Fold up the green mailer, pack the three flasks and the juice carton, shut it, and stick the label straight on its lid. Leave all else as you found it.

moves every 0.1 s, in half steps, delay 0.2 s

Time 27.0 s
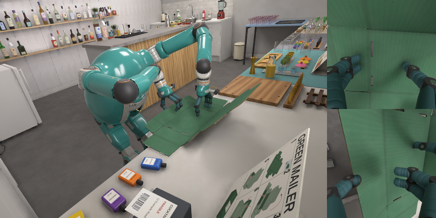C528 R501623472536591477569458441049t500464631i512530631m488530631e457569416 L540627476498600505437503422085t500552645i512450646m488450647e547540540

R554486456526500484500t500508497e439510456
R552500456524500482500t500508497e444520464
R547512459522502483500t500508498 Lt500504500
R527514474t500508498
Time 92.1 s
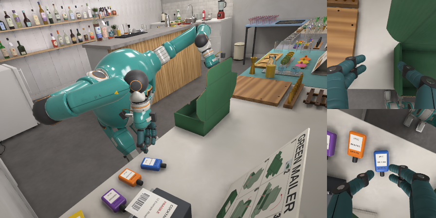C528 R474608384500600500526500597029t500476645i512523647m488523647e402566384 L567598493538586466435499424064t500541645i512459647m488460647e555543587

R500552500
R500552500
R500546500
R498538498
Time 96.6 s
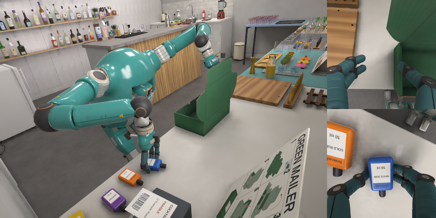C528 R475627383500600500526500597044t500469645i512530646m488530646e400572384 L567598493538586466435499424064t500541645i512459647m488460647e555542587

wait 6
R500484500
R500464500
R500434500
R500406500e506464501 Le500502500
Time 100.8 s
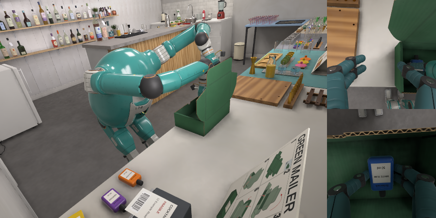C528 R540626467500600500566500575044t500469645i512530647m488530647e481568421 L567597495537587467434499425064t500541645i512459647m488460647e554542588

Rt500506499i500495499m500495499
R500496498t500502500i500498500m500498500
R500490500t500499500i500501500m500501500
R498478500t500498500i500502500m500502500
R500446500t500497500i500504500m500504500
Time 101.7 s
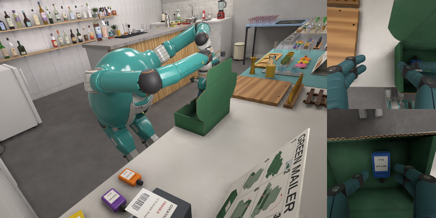C528 R539612467501600501566499575053t500464646i512535647m488535647e481563421 L567597495537587467434499425064t500541645i512459647m488460647e554542588

R430478409
R418496395
R420498394
R420498394e403500427
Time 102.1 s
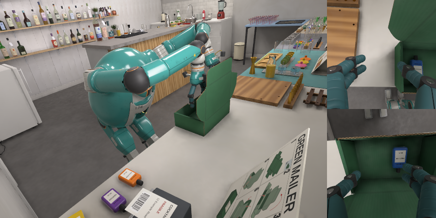C528 R527602451501600500566499575087t500447646i512551647m488552647e471557410 L567597495537587467434499425064t500541645i512459647m488460647e554541588

R418498395e396496438
R418500395e391500447
R420500394e391502457
R420498394e392498469
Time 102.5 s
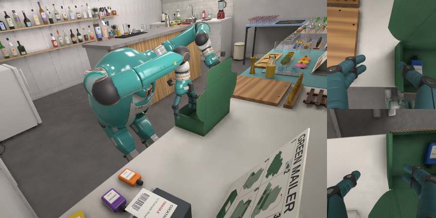C528 R507602425501600500566499575088t500447646i512552647m488552647e442557390 L567597495537587467434499425064t500541645i512459647m488460647e554542588

R420498396
R420498396
R420498394
R418500395
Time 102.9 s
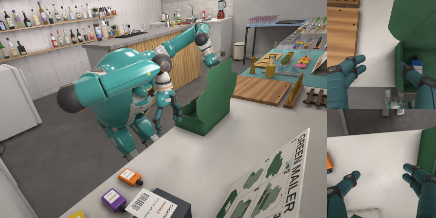C528 R491602405501600501566499575088t500447646i512552647m488552647e423557385 L567597495537587467434499425064t500541645i512459647m488460647e554542588

R418498395498498502500
R420498394e425486513
R420498394e436484515
R420498394
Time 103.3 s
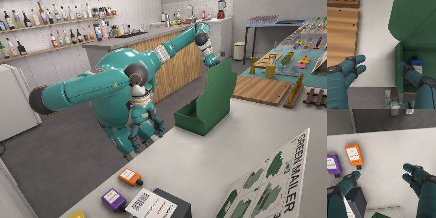C528 R473601381501600500565499576088t500447646i512552647m488552647e402557385 L567597495537587467434499425064t500541645i512459647m488460647e554542588

R420500394
R420500394
R426498404
R455498442
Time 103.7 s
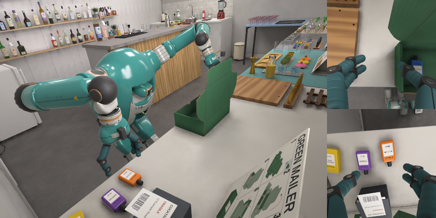C528 R456601357501600500565499576088t500447646i512552647m488552647e390554388 L567597495537587467434499425064t500541645i512459647m488460647e554542588

R485500482
hold
R502500502
hold
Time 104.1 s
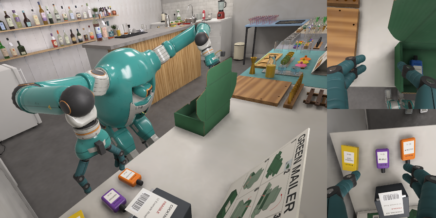C528 R447601347501600500565499576088t500447646i512552647m488552647e387555389 L567597495537587467434499425064t500541645i512459647m488460647e554542588

hold
R502500500
hold
R502500500
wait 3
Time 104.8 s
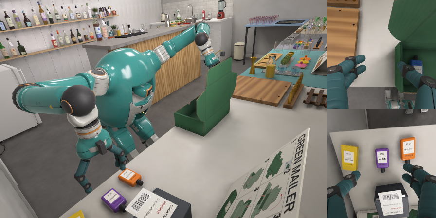C528 R448601347501600500565500576088t500447646i512552647m488552647e387555389 L567597495537587467434499425064t500541645i512459647m488460647e554542588

R499534504t500511500i500492500m500493500
R497566507t500515500i500489500m500489500
R497572505t500512500i500488500m500489500
R498562502i500488500m500489500
R498556502i500488500m500488500
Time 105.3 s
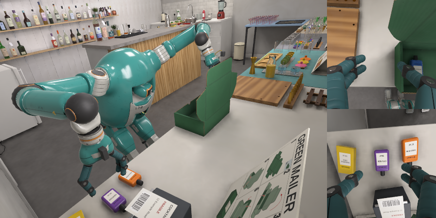C528 R448608348501600500565500576074t500455646i512546647m488547647e386556389 L567597495537587467434499425064t500541645i512459647m488460647e554542588

R500552500t500503500i500488500m500488500
R500550500t500511500i500488500m500488500
R500546500t500512500i500494500m500493500
R500528500t500512500i500500499m500494500
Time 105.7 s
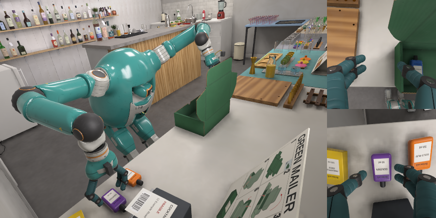C528 R447622348501600500565500576052t500462646i512530647m488531647e385559389 L567597495537587467434499425064t500541645i512459647m488460647e554542588

R500510502t500502499i500497499m500497499
Rt500504498i500493498m500493498
Rt500508497i500490498m500491497
Rm500492498
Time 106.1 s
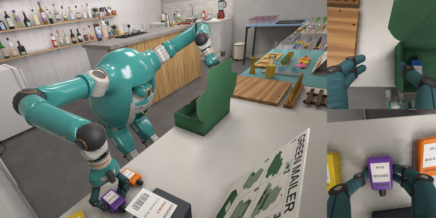C528 R447627348501600499565500576044t500467647i512529647m488529647e385559389 L567597495537587467434499425064t500541645i512459647m488460647e554542588

Rt500510498i500493499
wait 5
R500500500
R500488500
R500470498
R500434498
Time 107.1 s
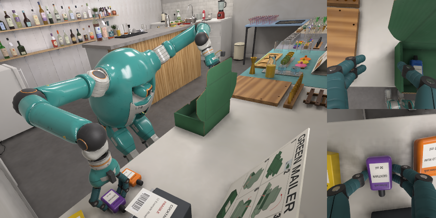C528 R448627348501600500565500576043t500467645i512527646m488527646e385559389 L567597495537587467434499425064t500541645i512459647m488460647e554542588

R500406500e503476504
R500394500e505476503
R500400500e508482501
R498440500
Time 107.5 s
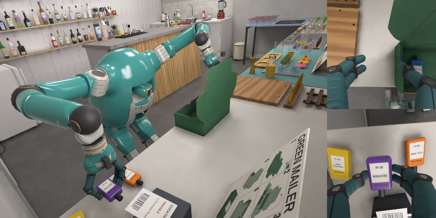C528 R447611348501600500565500576043t500467645i512527646m488527647e385556389 L567597495537587467434499425064t500541645i512459647m488460647e554542588

R500480500
hold
hold
R533498548
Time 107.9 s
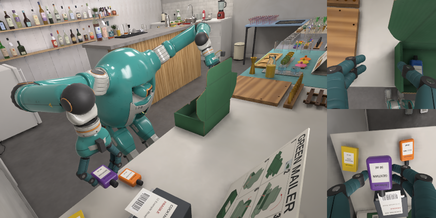C528 R447600348501600500565500576043t500467645i512527646m488527647e386554390 L567597495537587467434499425064t500541645i512459647m488460647e554542588

R564496596
R575494613
R576496610
R578496608e553500486
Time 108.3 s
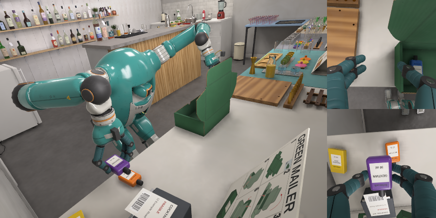C528 R458599365501600499565500576043t500467645i512527647m488527647e389554389 L567597495537587467434499425064t500541645i512459647m488460647e554542588

R578496608e564504485
R580494606e577508485
R580496606e589504489
R580496606
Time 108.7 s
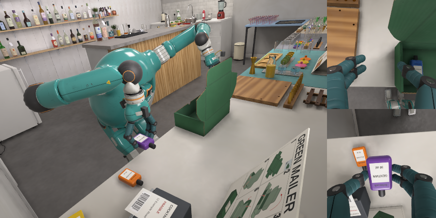C528 R476599388500600499565500576043t500467645i512527647m488527647e403555385 L567597495537587467434499425064t500541645i512459647m488460647e554542588

R578494606
R578496606
R580498608502502498500e608498519
R580500606e611494530
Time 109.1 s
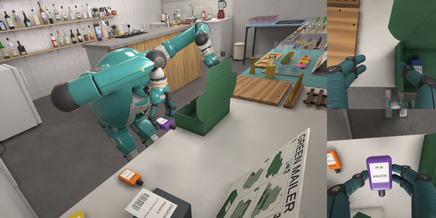C528 R491598409500600499565501576043t500467645i512527647m488527647e420556385 L567597495537587467434499425064t500541645i512459647m488460647e554542588

R582504603e613498540
R584510603e610502549
R585516599e608504559
R582524593e596506563
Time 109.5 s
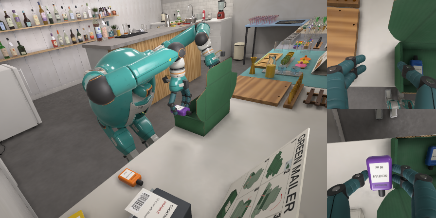C528 R511599435500600500566500575043t500467645i512527647m488527647e451556395 L567597495537587467434499425064t500541645i512459647m488460647e554542588

R574538582e582516561
R548560552e550530537
R519578519e518538510
R502580502
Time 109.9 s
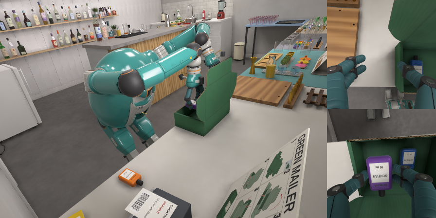C528 R526605452500600500566500575043t500467645i512527647m488527647e467557405 L567597495537587467434499425064t500541645i512459647m488460647e554542588

R498574500
R498560500
R500540500
R500518500
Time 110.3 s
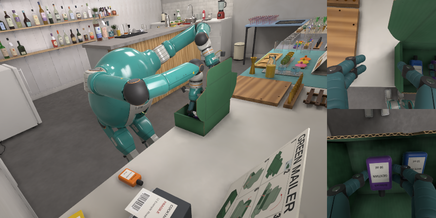C528 R527622453500600500566500575043t500467645i512527647m488527647e469566407 L567597495537587467434499425064t500541645i512459647m488460647e554542588

R500504500
hold
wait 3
R498500498
hold
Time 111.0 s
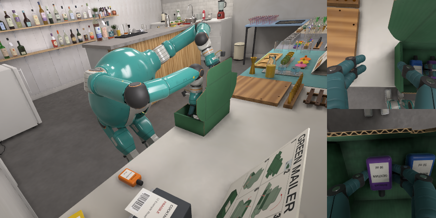C528 R527626453500600500566500575043t500467645i512527647m488527647e469569406 L567597495537587467434499425064t500541645i512459647m488460647e554542588

hold
hold
R500498500t500505499i500496499m500497499
Rt500501500i500499500m500499500
R500496500t500498500i500502500m500501500
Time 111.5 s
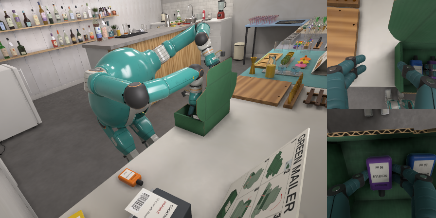C528 R527626453500600500566500575043t500467645i512527647m488527647e469569406 L567597495537587467434499425064t500541645i512459647m488460647e554542588

R500488500t500497500i500503500m500503500
R500456500t500496500i500504500m500504500
R500424500t500493500i500510500m500510500
R497410496t500486500i500518500m500517500
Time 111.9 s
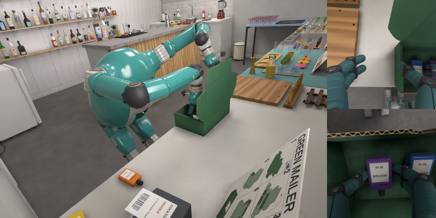C528 R527625453501600500566500575048t500464646i512529647m488529647e469569406 L567597495537587467434499425064t500541645i512459647m488460647e554542588

R490414489t500484500i500520500m500520500e490452497
R466438458t500489500e462460471
R439466428500498502500
R424484410500496502500
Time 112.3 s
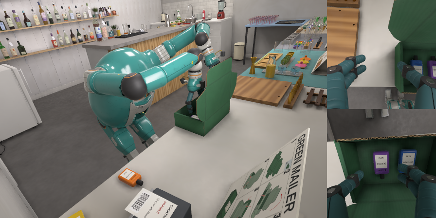C528 R525605451501600500566499575082t500449646i512548647m488548647e465557404 L567597495537587467434499425064t500541645i512459647m488460647e554542588

R422494406
R420500404500498500500
R420500404500496500500e389498455
R422498406e392496467
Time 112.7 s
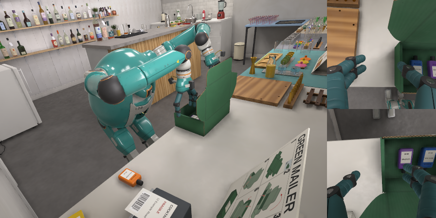C528 R511602433501600500564499577088t500446646i512552647m488552647e449558393 L567597495537587467434499425064t500541645i512459647m488460647e554542588

R422498406500498502500e394496477
R420500404500496502500e391494485
R420498404
R420498406498498502500
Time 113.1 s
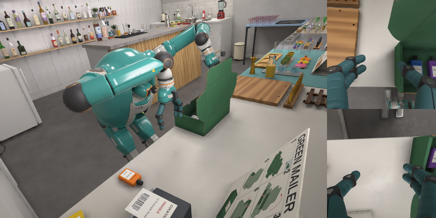C528 R493602413501600501563499578089t500446646i512552647m488552647e425557385 L567597495537587467434499425064t500541645i512459647m488460647e554542588

R422498406498496502500
R422498406
R422498404500498500500
R422498404500496500500
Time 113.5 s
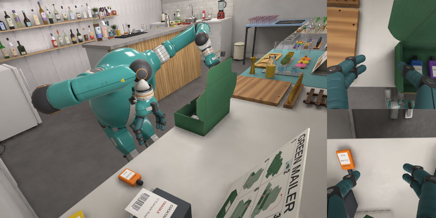C528 R475601391500600500560499580089t500446646i512552647m488552647e402556385 L567597495537587467434499425064t500541645i512459647m488460647e554542588

R427498412
R454498446
hold
R500500500
